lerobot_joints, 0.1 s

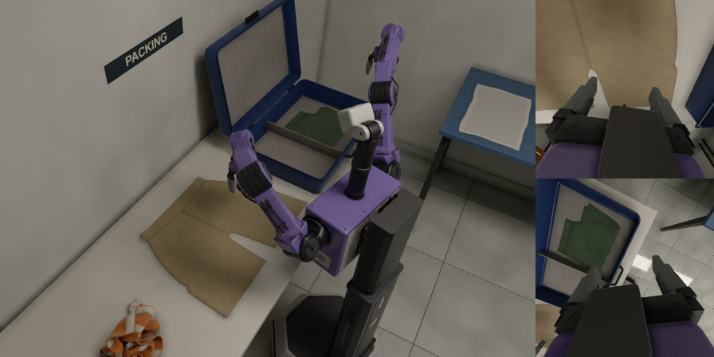R joints 153 13 -66 59 56 -100 10, 405 -664 381, 19 -17 -97, -67 -74 0, 94. L joints 152 17 35 104 -11 -77 63, 470 121 181, 0 0 -100, 0 -100 0, 94. Torso joints 656. Base. Camera -467 1077 1535, 46 -54 -70, -73 -68 5
{"right_j1.pos": 153.3, "right_j2.pos": 13.3, "right_j3.pos": -66.3, "right_j4.pos": 59.1, "right_j5.pos": 55.6, "right_j6.pos": -100.4, "right_j7.pos": 10.3, "right_grip.pos": 100, "left_j1.pos": 152.2, "left_j2.pos": 17.4, "left_j3.pos": 34.8, "left_j4.pos": 103.6, "left_j5.pos": -10.6, "left_j6.pos": -76.7, "left_j7.pos": 63.1, "left_grip.pos": 100, "t1.pos": 656.5, "forward.pos": 0.0, "left.pos": 0.0, "turn_left.pos": 0.0}

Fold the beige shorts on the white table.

{"right_j1.pos": 153.7, "right_j2.pos": 13.2, "right_j3.pos": -66.6, "right_j4.pos": 59.6, "right_j5.pos": 55.5, "right_j6.pos": -100.2, "right_j7.pos": 9.9, "right_grip.pos": 100, "left_j1.pos": 152.7, "left_j2.pos": 17.5, "left_j3.pos": 34.8, "left_j4.pos": 104.2, "left_j5.pos": -10.7, "left_j6.pos": -76.5, "left_j7.pos": 63.2, "left_grip.pos": 100, "t1.pos": 656.5, "forward.pos": 25.6, "left.pos": 0.0, "turn_left.pos": 0.0}
